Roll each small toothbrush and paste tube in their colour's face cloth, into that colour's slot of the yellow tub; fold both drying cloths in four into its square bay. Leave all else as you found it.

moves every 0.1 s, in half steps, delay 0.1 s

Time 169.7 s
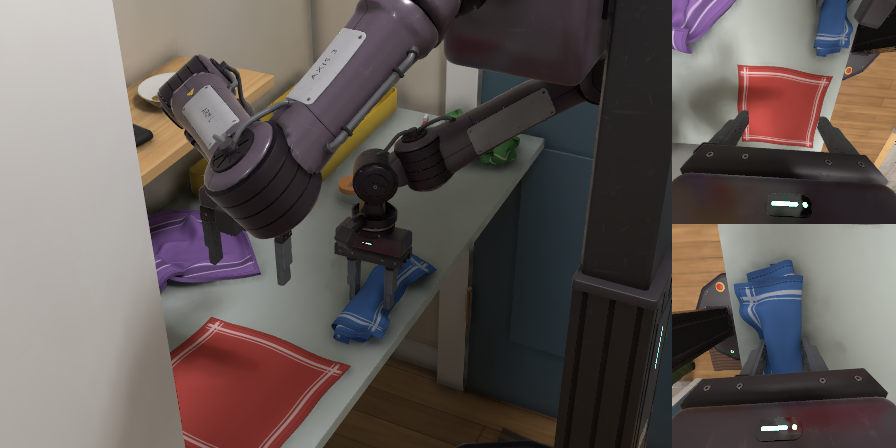C534 R509750568495599489410500544044e594662591 L466708535500600500588500452100e481629464

R504500501500500500497
hold
R502500501500500500497
hold
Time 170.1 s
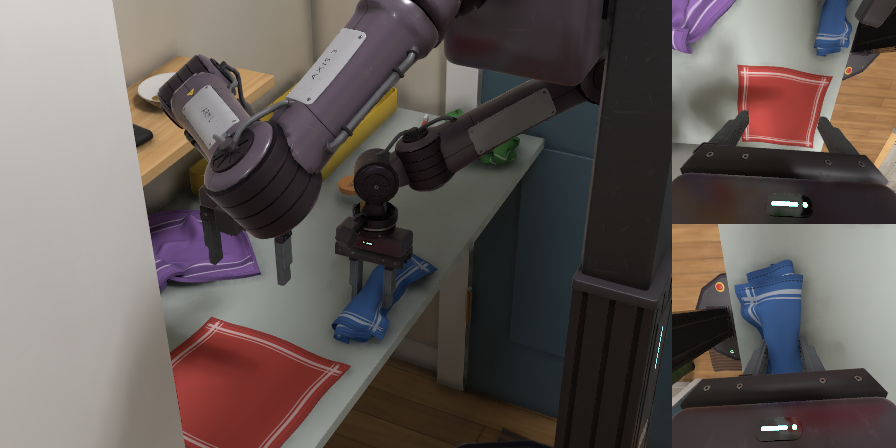C534 R509750568495599489410500544039e594662591 L466708535500600500588500452100e481629464

R502498501500500500497
hold
R502500501
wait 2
R501488503
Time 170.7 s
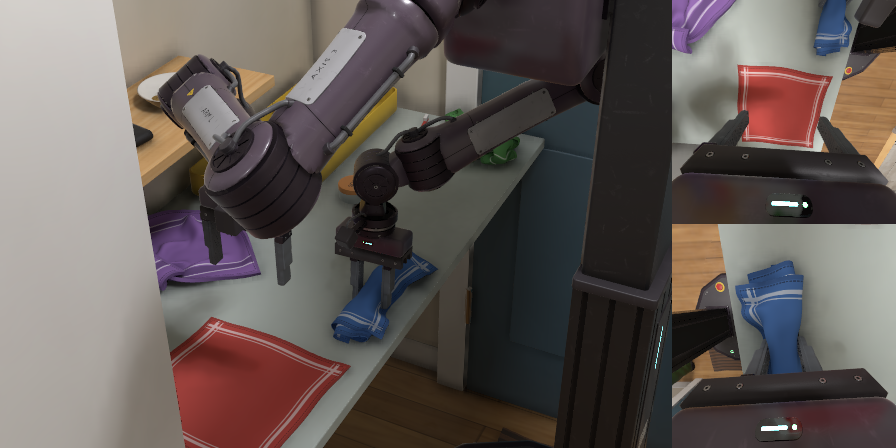C534 R509750568495599489410500544038e594662591 L466708535500600500588500452100e481629464

R500474506501502503500e506498500
R500464508
R498456508501502503500
R497456510501502503497
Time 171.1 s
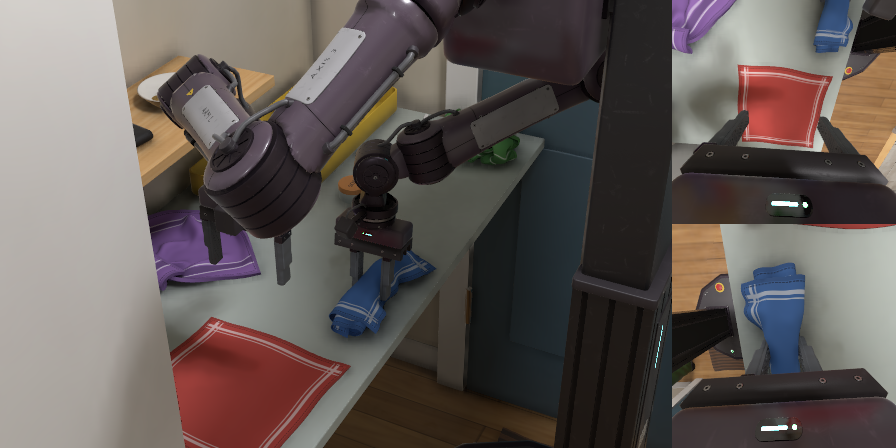C534 R509744569494599490411499545037e597662593 L466708535500600500588500452100e481629464

R499462510501500503508
R498470506501500503500
R501480504
R501488504
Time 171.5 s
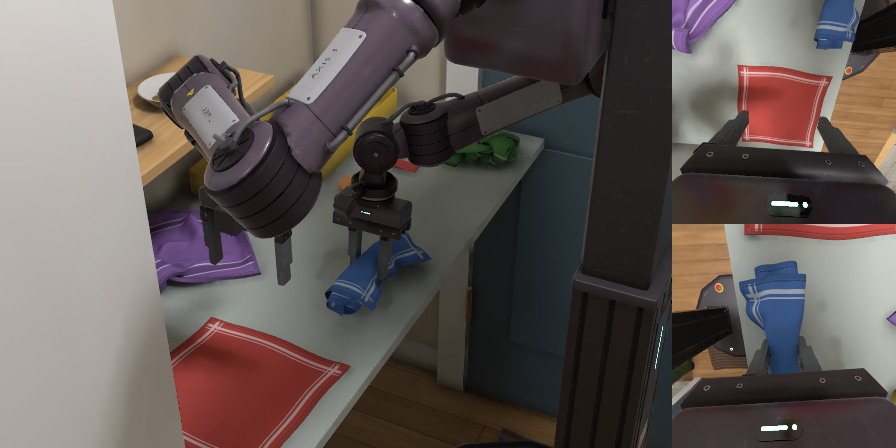C534 R508736571492599491411497545036e598662596 L466708535500600500588500452100e481629464

R501496503499500502508
hold
R503498499500500500500
hold
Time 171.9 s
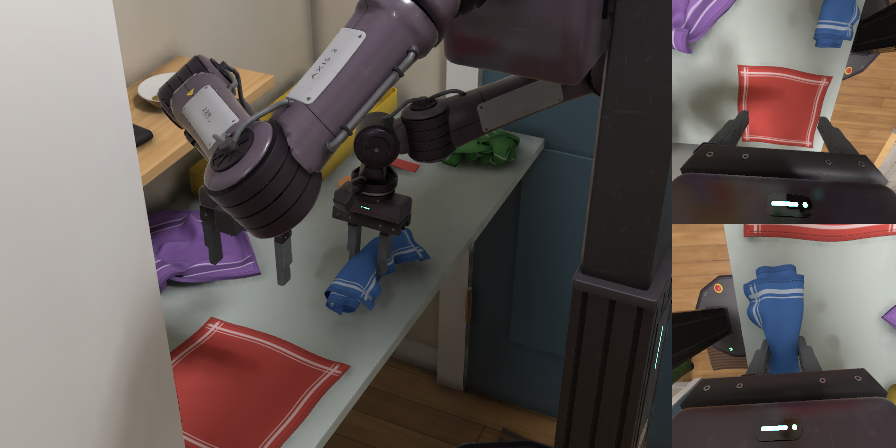C534 R508735571491599491411497545036e598662596 L466708535500600500588500452100e481629464

hold
hold
hold
hold
